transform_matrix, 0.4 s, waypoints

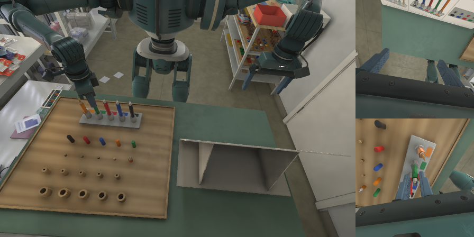R 437 -211 925, -1 0 -100, -85 -53 1, 21. L 393 396 1043, 0 0 -100, 0 -100 0, 110. Base. Camera 842 98 1420, -60 3 -80, -7 99 9
right matrix: 0.527 -0.850 -0.007 0.437 -0.850 -0.527 -0.005 -0.211 0.000 0.009 -1.000 0.925; gripper: 0.021
left matrix: 1.000 0.000 0.000 0.393 0.000 -1.000 0.000 0.396 0.000 0.000 -1.000 1.043; gripper: 0.110
base: 0.000 0.000 0.000

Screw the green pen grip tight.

right matrix: 0.993 -0.117 -0.011 0.437 -0.117 -0.993 -0.004 -0.211 -0.010 0.005 -1.000 0.926
left matrix: 1.000 0.001 0.000 0.393 0.001 -1.000 0.000 0.396 0.000 0.000 -1.000 1.043
base: 0.000 0.000 -0.001
